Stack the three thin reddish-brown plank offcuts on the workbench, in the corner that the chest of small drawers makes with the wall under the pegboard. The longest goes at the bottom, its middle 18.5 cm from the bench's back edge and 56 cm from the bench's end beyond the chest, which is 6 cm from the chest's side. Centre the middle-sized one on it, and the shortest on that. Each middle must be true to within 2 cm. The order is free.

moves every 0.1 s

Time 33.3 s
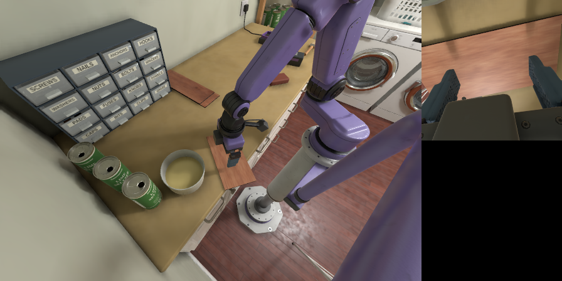C555 R512614319499600509474491596094e555510336

R505484481518503503500
R505487481518503503500
R505488481518504502500
R504490482518504502500
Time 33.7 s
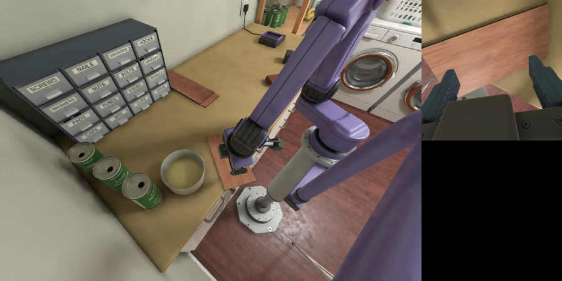C555 R514608310496593537480463591094e553511324

R505493482518504503500
R506495482518503503500
R505496482518503502500
R505498483517504502500
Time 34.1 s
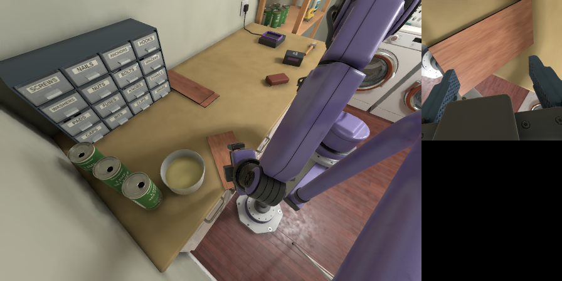C555 R516605302495579561486439578094e549517309

R505500483517504502500e492524466
R505501483518503502500
R506502483518503503500
R506503483518503503500
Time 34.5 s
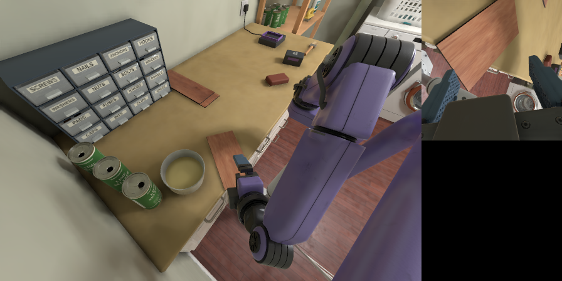C555 R519605293497556583494417556094e544531290

R505504483518503502500
R505506484518503502500e494536470
R505508486518503502500e493534469
R504513490518503502500e490530466
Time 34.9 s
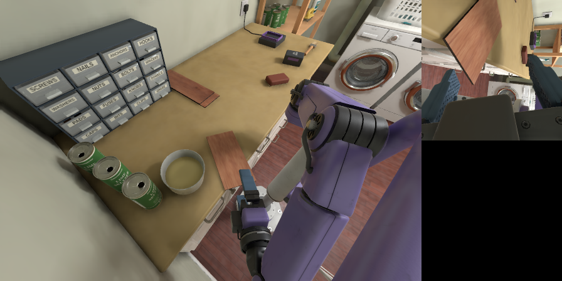C555 R521608287499534594498406534094e542543279

R504517494517502502500e489530466
R503525502517501501500e489534469
R501531508516501500500e488538473
R500527508513500500500e490533479
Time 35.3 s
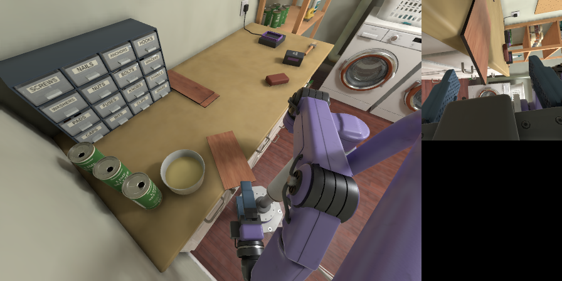C555 R522618287501508600500400508094e537558265

R500519506508500500500e493522485
R500510504504500500500
hold
hold
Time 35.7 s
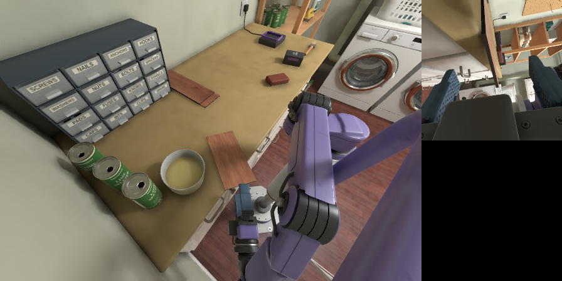C555 R522624289501499600500400499094e535564261

hold
R500500504499500500460
R500500509500500500460e498495500
R500500513500500500460e496493499
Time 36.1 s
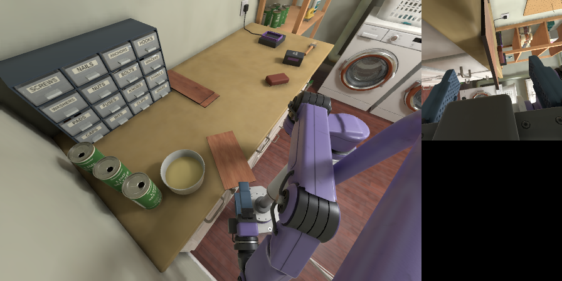C555 R522624291501500600500400500094e534563261

R500500514
R500500513500500500460
R500500511500500500476
hold
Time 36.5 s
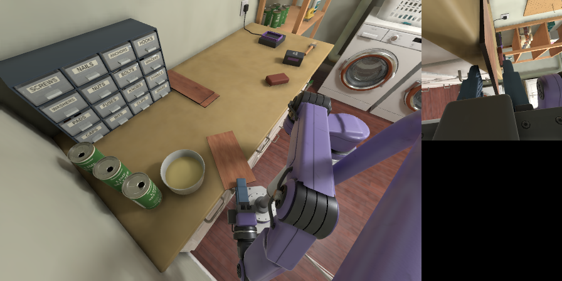C555 R522624297501500600500400500030e533561263

R500500501
hold
hold
R500500500500500500470
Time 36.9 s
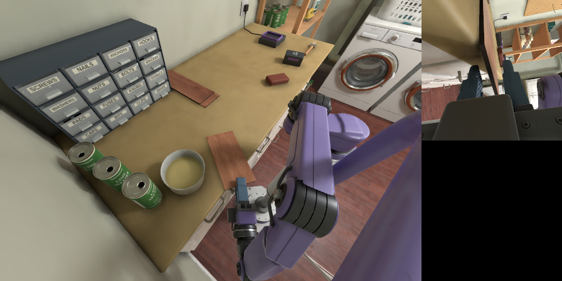C555 R522624297501500600500400500015e533561263

hold
hold
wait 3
R500492503
R500482507
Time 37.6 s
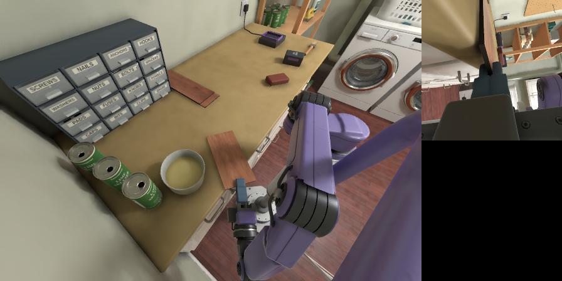C555 R522622298501501600500400501005e533559263

R500470514
R499462521501499500500
R498465532500497500500
R497474543499495499500
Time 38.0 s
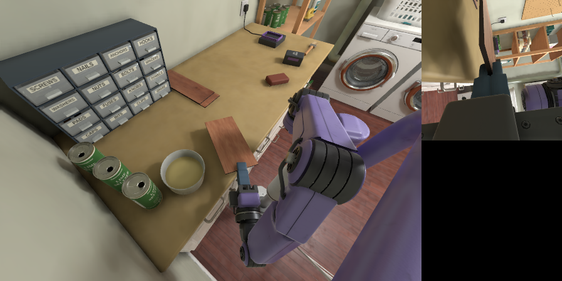C555 R522608307498502600499400502005e534544272

R497484549499494499500
R496491552499494499500
R494495553498493499500
R492497552498493499500
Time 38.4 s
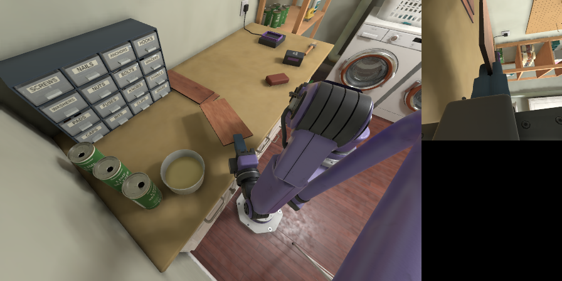C555 R520603330488506599497400506005e534534285

R489498551498494499500
R486498551498494499500
R483499551499494499500
R480500550499495499500
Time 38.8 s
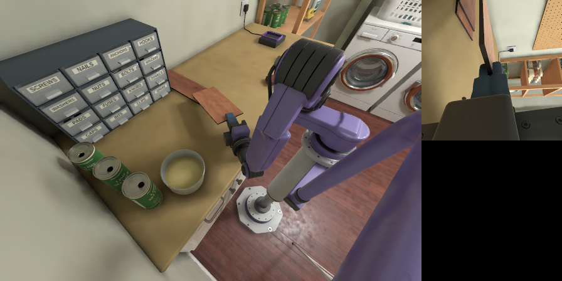C555 R514602353478510597494401509005e530529301

R479501549498495499500
R478501549498495500500
R479500547499495500500
R481500543499495500500
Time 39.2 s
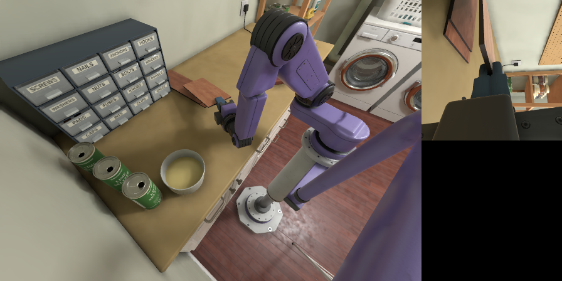C555 R505603375471514595492401512005e525527323

R485501533499496500500
R489500522500498500500
R493500511
hold
